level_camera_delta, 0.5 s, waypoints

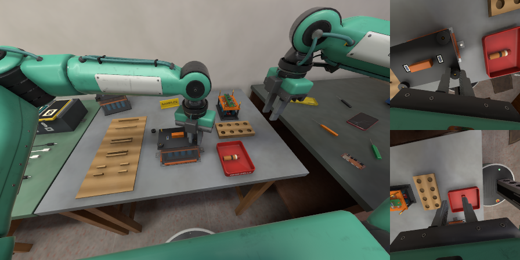R 239 252 332, 0 100 0, 15 0 -99, 31. L 1 341 294, 1 100 0, 95 -1 -31, 20. Base. Head -8 45. Camera 456, 0 71 71, 100 0 0

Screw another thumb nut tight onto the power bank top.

R500500500500500500500 L500501500501637501481 B500500500 E501500
